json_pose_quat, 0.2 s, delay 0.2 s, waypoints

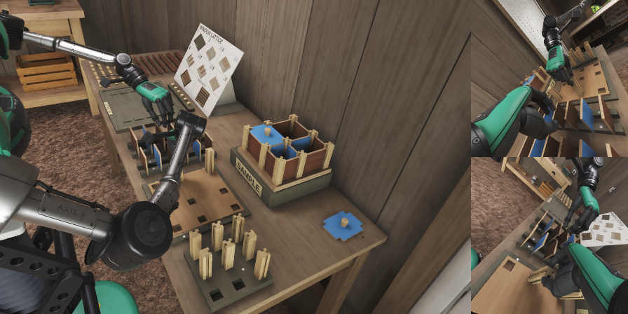R 436 86 99, 5 3 -100, 5 100 3, 5, tips 15 33 123, 16 61 125, 7 45 63, -10 43 56, -22 41 51. L 447 244 139, 16 -31 -94, -46 82 -35, 18, tips 15 -30 124, 24 -63 125, 6 -64 125, -10 -40 66, -21 -39 60. Base. Camera 190 -638 703, 42 67 -61, 87 -48 6
{"right": {"position": [0.436, 0.086, 0.099], "rotation": [0.024, 0.024, 0.999, 0.014], "gripper": 0.005, "thumb": [0.015, 0.033, 0.123], "index": [0.016, 0.061, 0.125], "middle": [0.007, 0.045, 0.063], "ring": [-0.010, 0.043, 0.056], "little": [-0.022, 0.041, 0.051]}, "left": {"position": [0.447, 0.244, 0.139], "rotation": [0.041, -0.248, 0.953, -0.172], "gripper": 0.018, "thumb": [0.015, -0.030, 0.124], "index": [0.024, -0.063, 0.125], "middle": [0.006, -0.064, 0.125], "ring": [-0.010, -0.040, 0.066], "little": [-0.021, -0.039, 0.060]}, "base": [0.000, 0.000, 0.000]}

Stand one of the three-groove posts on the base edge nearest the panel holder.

{"right": {"position": [0.439, 0.089, 0.097], "rotation": [0.009, 0.024, 1.000, -0.002], "gripper": 0.000, "thumb": [0.020, 0.070, 0.104], "index": [0.024, 0.023, 0.103], "ring": [-0.011, 0.042, 0.056], "little": [-0.021, 0.041, 0.052]}, "left": {"gripper": 0.019, "index": [0.024, -0.063, 0.126], "little": [-0.022, -0.039, 0.060]}}
